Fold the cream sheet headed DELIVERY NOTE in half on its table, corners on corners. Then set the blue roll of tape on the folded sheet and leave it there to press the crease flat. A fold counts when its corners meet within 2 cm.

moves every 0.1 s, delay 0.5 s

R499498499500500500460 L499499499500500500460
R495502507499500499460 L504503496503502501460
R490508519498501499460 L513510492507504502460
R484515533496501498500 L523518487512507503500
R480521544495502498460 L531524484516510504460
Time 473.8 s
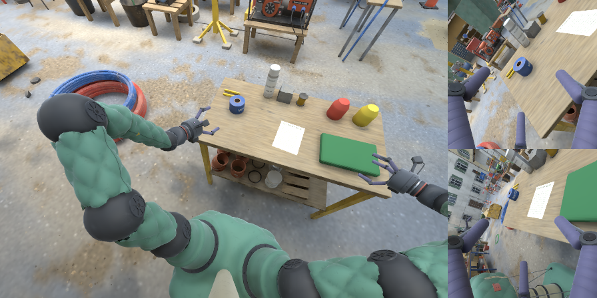C560 R651665331445532577581543540102e628588249 L486659385562533571567524430102e432563303

R477524551494503497460 L536528481518512505460
R476525553494503496460 L538529478519512505477
R475525553494503496460 L538529478519512505500
R475525553494503496464 L538529477520512505500
R475526553494503497500 L538530478520513505500
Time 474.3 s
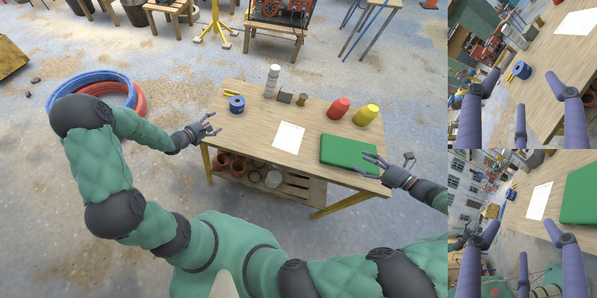C560 R648669338445535576581544538064e628589252 L492663383565528570563532429066e433566307

R475526554494503497500 L538531477520513505500
R475526554494503496500 L538530478519513505500
R476525554494503496500 L538530477519512505500
R476525553494503496500 L538530477519512505500
R476525553494503497500 L538530477519512505500
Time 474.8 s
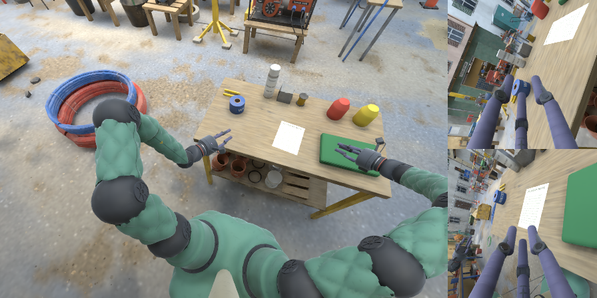C560 R638680360450544575585543532022e626593265 L508676374576515564547556432033e436582320

R476526553493503497500 L538530477519513505500
R478528553493503496500 L538530478519512505500
R482530552494503496500 L538530477519512505500
R487534549494503496500 L538530478519512505500
R493533542495503497500 L533527480517511505500
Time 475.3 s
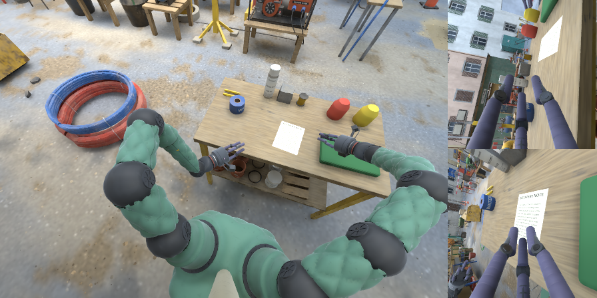C560 R628692383455553572587542525016e621602281 L525690365586504552530577444033e444602331

R497529532496503497500 L526521484514509504500
R500519519 L517513489509506503500
R501509508 L509506493
hold
L500499498
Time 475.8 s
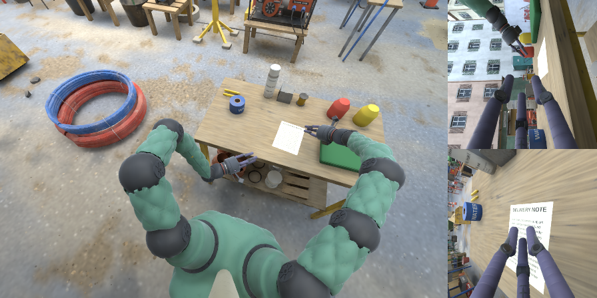C560 R620705405459562567590540518016e613616297 L541703356593498536516592463033e455620336

R499499499
hold
hold
hold
R499497498 L499497499
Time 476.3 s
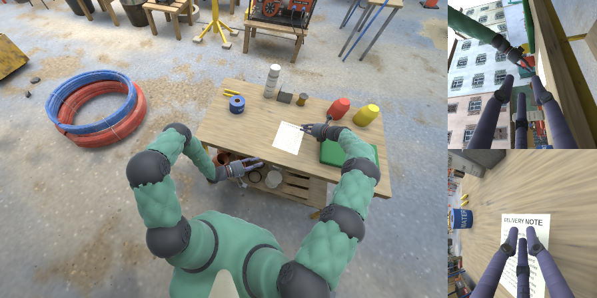C560 R620712412462564567591538515016e609629303 L547708352596498529511595472033e460626337

R498496498 L498497499
hold
hold
R499497499
hold
L500498499
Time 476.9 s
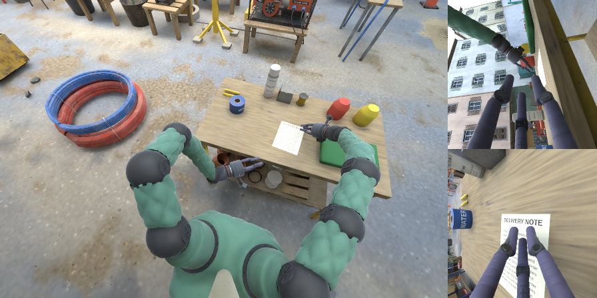C560 R620712412462564567591538515016e609629303 L547708352596498529510595472033e460626337

R499499498
R499506498 L504502497502501501500
R499515498 L509506495505503501500
R499522499 L516511493507504502500
R498522498500499500500 L522515491509506502500
R495515492500495500500 L525518489510507503500
R490507484500490500500 L526519488511507503500
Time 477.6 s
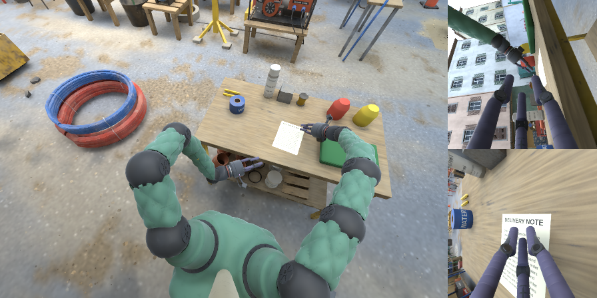C560 R620712412462564567591538515016e609628303 L547707352596498529510595472033e460626337

R483503474500485500500 L527519488512507503500
R478503467499480500500 L527520489512507503500
R475503463499478500500 L526517491511507503500
R475502462499476500500 L524514493510506503500
R474502462499476500500 L523509496
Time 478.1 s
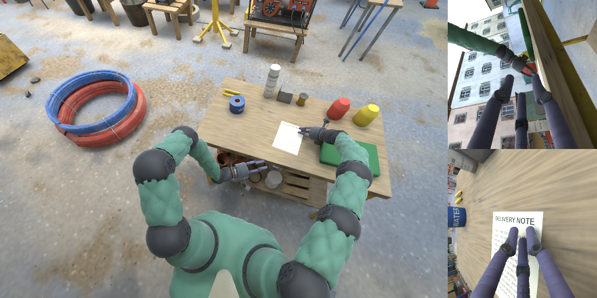C560 R620719411460564566591538518016e608635304 L555713349598498522506598483033e465631337

R475502463499477500500 L521506498503502502500
R478502468499481501500 L521503499501501501500
R483502474499485501500 L520501501
R488502483499490501500 L520500502
R493502490 L520499504
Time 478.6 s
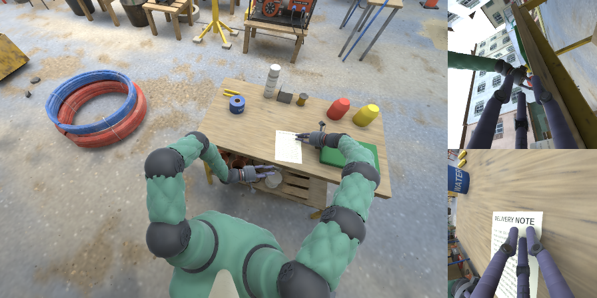C560 R612719399444564552582537542015e611633302 L566721345599499512501600498033e475639337

L518499503
L515499502
L509499501
hold
L501498499
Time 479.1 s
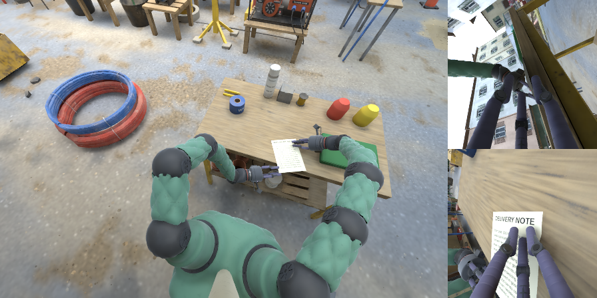C560 R605719389433564539571538560015e611631301 L575723346599500510500600500033e483641336

hold
hold
hold
L499499500500500500467
hold
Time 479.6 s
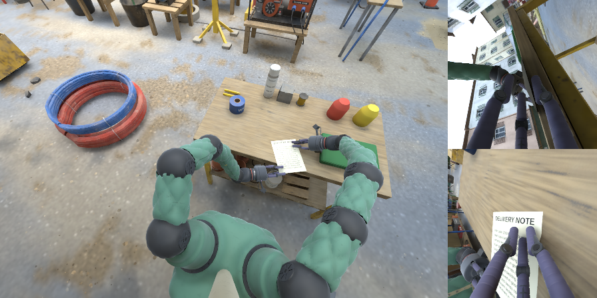C560 R605719388433564538570538561015e611631301 L580723347599500511500600500033e487642335

hold
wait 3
L499498499
hold
L499497499498500500500
L498494501493500499500
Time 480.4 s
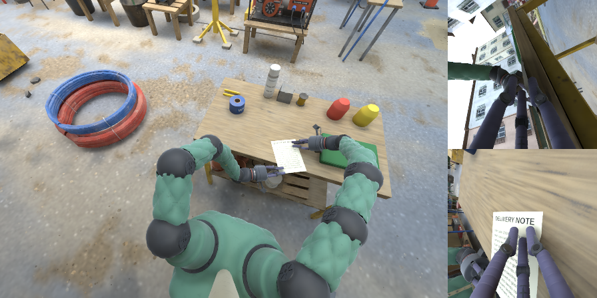C560 R605719388433564538570538561015e611631301 L580723347599500511500600500013e488642335

L498489503487500499500
L498485505482500499500
L499483506479499499500
L499483506477499498500
L499484506476499498500
